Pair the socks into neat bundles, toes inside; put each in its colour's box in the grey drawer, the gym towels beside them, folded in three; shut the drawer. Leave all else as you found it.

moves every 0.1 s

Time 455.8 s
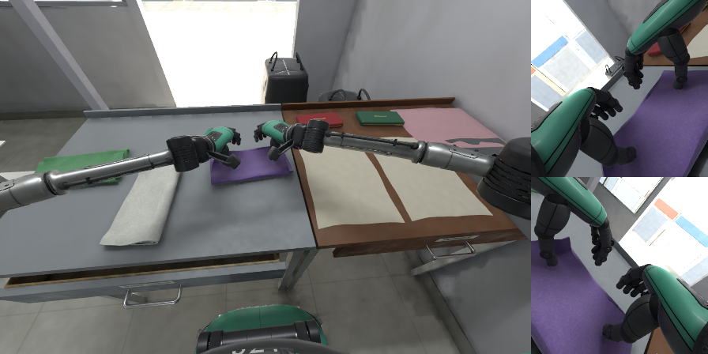C551 R501605369477593529443463574062t515508625i521585625m504585625r488585622l472588609e594550291 L473606361512593535472537412062t515492624i521415625m504415625r488415622l472412609e395553271 E495542

R500499511 L496499512
R501499511 L496499512
R501499511 L497499511e504496505
R500500511 L497500511e504496505
R500500512 L496500511e504497505
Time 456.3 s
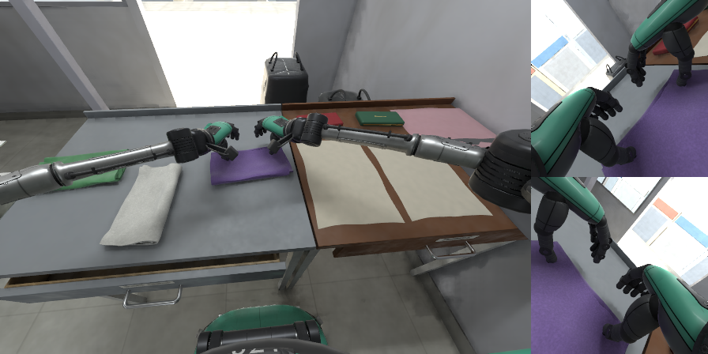C551 R501605375477593529443463574062t515508625i521585625m504585625r488585622l472588609e591548293 L471606367512593535472537412062t515492624i521415625m504415625r488415622l472412609e396551274 E495542

R501501512 L496501511
R500500511 L497500511
R500500511e492493506 L497500511
R500500512 L496500511
R501500510 L497500509
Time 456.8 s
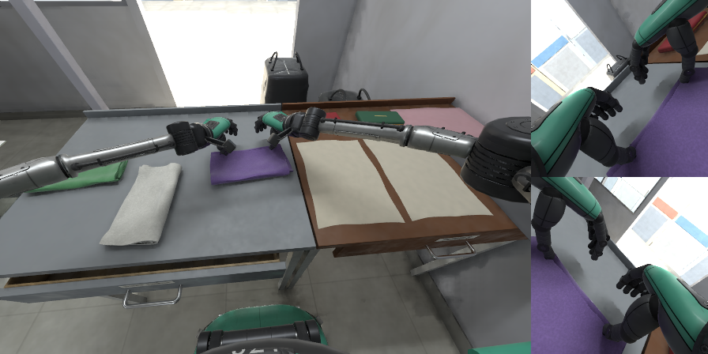C551 R501605381477593529443463574062t515508625i521585625m504585625r488585622l472588609e587545296 L469606373512593535472537411062t515492624i521415625m504415625r488415622l472412609e399550276 E495542

R501500509 L498500508
R500500506 L498500506
R500500504 L498500504
hold
hold
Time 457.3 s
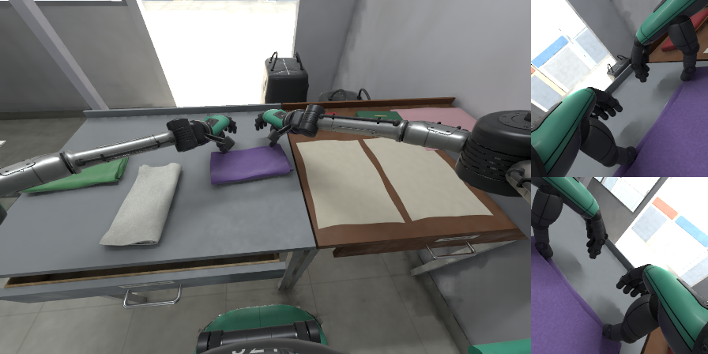C551 R501605384477593529443463574062t515508625i521585625m504585625r488585622l472588609e585544297 L468606376512593535472537412062t515492624i521415625m504415625r488415622l472412609e400550277 E495542

R500499500
hold
Rt500503500i500496500m500497500r500498500l500497500 L499499500t500502500i500498500m500498500r500498500l500498500
R501498500499500499500t500505500i500494500m500495500r500495500l500495500 L496495498499499500500t500508500i500493500m500492500r500492500l500493498
R502495500498501498500m500495500l500495500 L492490495498498501500t500513500i500487500m500487500r500487500l500490496
R503491501497501498500t500504500i500495500m500495500r500495500l500495500 L487485491497497501500t500516499i500484499m500484500r500483500l500488495
R504489501496501497500t500504500r500496500 L483480487496496501500t500512499m500488500l500491496
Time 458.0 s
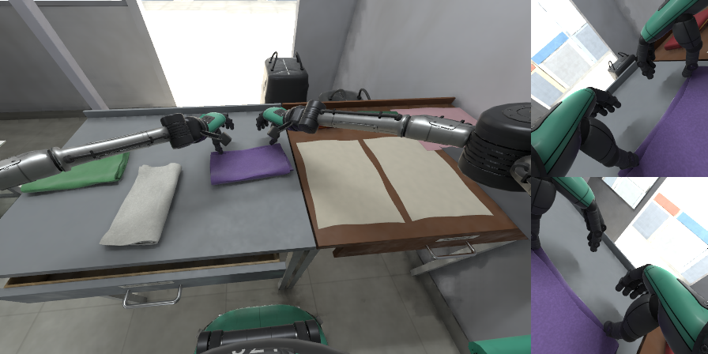C551 R502603384479594527443466575052t515513625i521579625m504580625r488581622l473582609e584541298 L465603374510594533474535410087t515504624i521402625m504402625r488402622l472402606e397547275 E495542

R506488501495501496500t500501500i500499500m500499500r500496500l500496500 L478479483494495501500
R508488501494501495500t500508499i500496500m500498499r500494500l500494500 L474481479493494501500i500498500l500498499e481480485
R509489501494502496500t500501500i500499500m500499500r500500499l500501500 L471489476493494501500
R509491500495501497500t500506499i500497500m500497500l500502500 L470496473494495501500
R510493499496501497500t500498500i500502500m500500501r500503500 L469500471494495501500
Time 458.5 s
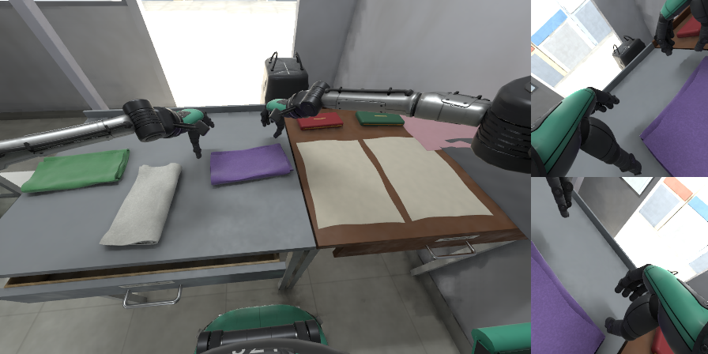C551 R506598385486597518443477579043t515518624i521576625m504577625r488577621l473579609e583534299 L451595362506597524483525405096t515511624i521395625m504396625r488395622l472397603e387540266 E495542

R510493499497501497500m500501500 L470500471495496501500
R509494499497501497500i500502500e501491499 L470501470495496501500
R509495499496501498500 L471502470494496501500
R509495499496501498500 L472502469494496500500
R510497499496501497500 L473503469495496500500
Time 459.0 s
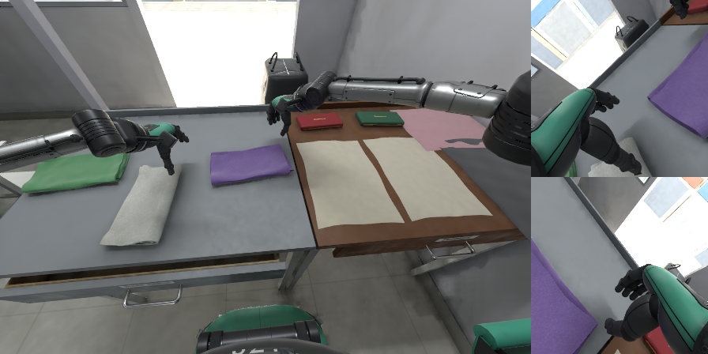C551 R512595384491599512444485582046t515517624i521577625m504578625r488578622l473580609e585531298 L435596346503599515490516402096t515510624i521396625m504396625r488395622l472397603e377538250 E495542

R510496499497501497500 L473504468495495501500
R511496499497501497500 L475505467494495501500
R511496499497501498500 L478507466494495501500
R511496499497500498500 L481511467494495501500
R509497500498500499500 L487517473495496501500
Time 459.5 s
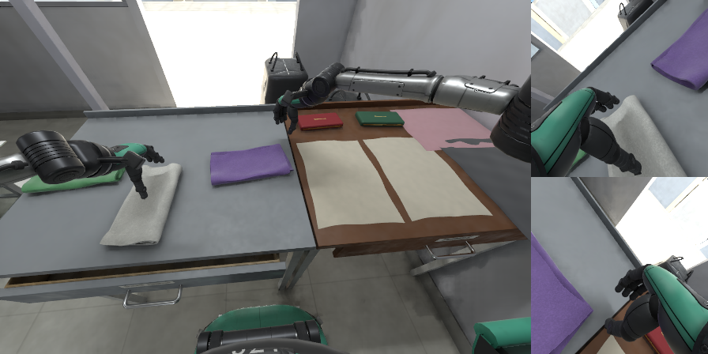C551 R518594383496600506445493583046t515516624i521577625m504578625r488578622l473580609e586529297 L423600328501600506500506400096t515510624i521396625m504396625r488395622l472397603e372536233 E495542

R506498501 L492520481496498501500
R504499501 L496518488497499500500
R503500501 L497513493499499500500
L498507496
hold
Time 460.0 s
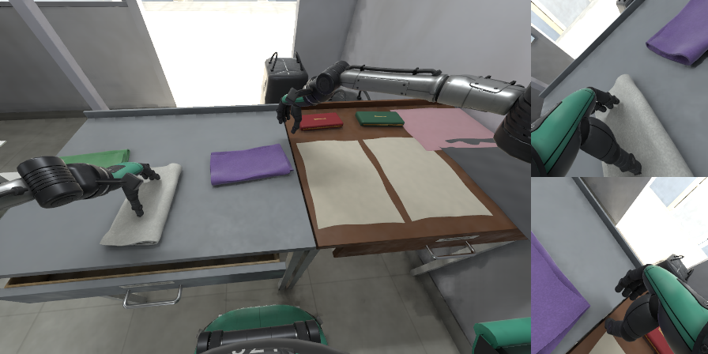C551 R520593384496600505445493583046t515516624i521577625m504578625r488578622l473580609e587530297 L420608321500600503502503400096t515510624i521396625m504396625r488395622l472397603e372537229 E495542

R500499499
hold
hold
L499502500499500500500
L497505499
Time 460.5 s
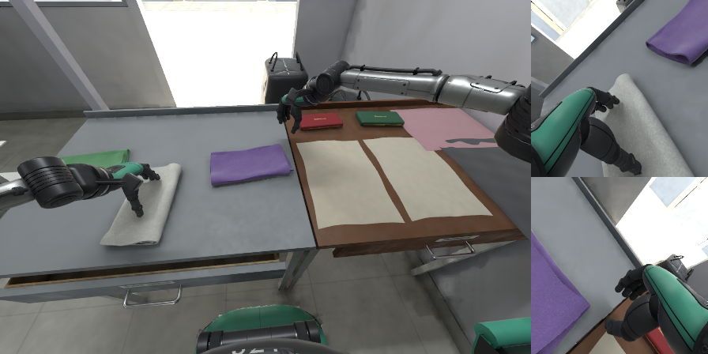C551 R520593384496600505445493583046t515516624i521577625m504578625r488578622l473580609e587529297 L420608321500600502502502400096t515510624i521396625m504396625r488395622l472397603e372537230 E495542

L497507499
L497506500
L498504500
hold
hold
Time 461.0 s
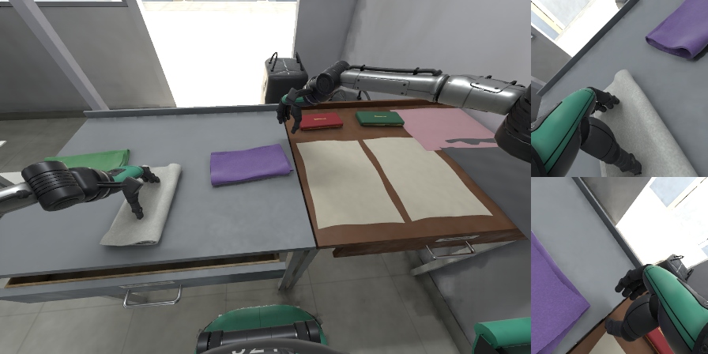C551 R520593384496600505445493583046t515516624i521577625m504578625r488578622l473580609e587529297 L419611321500600502502502400096t515511624i521396625m504396625r488395622l472397603e372537230 E495542

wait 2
L500501500
L500502500
L500502499
hold
L500501500
hold
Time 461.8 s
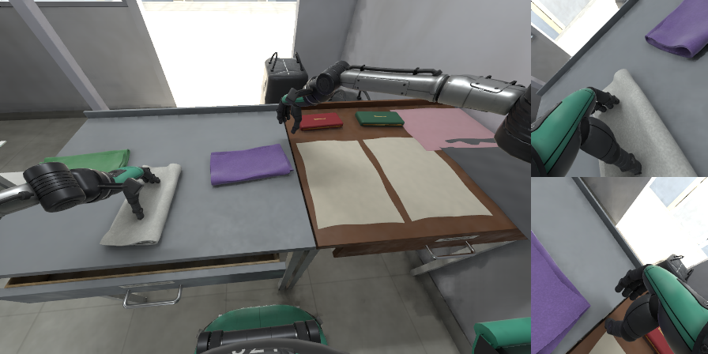C551 R520593384496600505445493583046t515516624i521577625m504578625r488578622l473580609e587529297 L419611321500600502502502400096t515510624i521395625m504395625r488395622l472397603e372538230 E495542

L500501500
Li500501500
hold
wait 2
L500501500500501500500
L500501500500503500500
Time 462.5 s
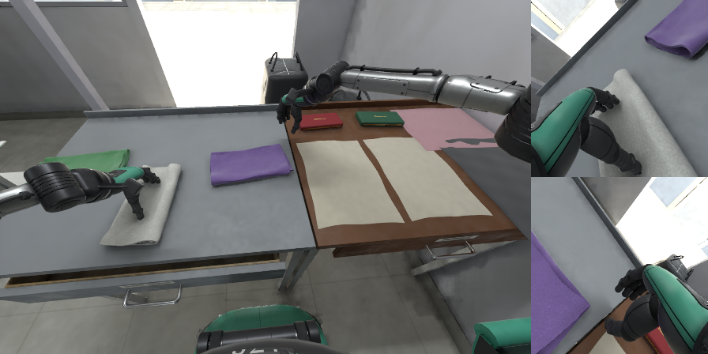C551 R520593384496600505445493583046t515516624i521577625m504578625r488578622l473580609e587529297 L419612321500600502501502400096t515511624i521396624m504396625r488395622l472397603e372538230 E495542

L500502499499506500500
L500501499500510500500
L500501499500512500500
L500502499500514500500
L500502498500516500500i500502500
